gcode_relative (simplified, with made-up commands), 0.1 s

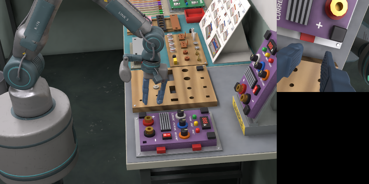R 433 -196 876, -14 4 -99, -94 30 15, 35. Base. Camera 1 -1546 1827, 24 81 -54, 94 -33 -7

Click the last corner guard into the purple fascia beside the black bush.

G91 G1 X18.5 Y12.8 Z1.6
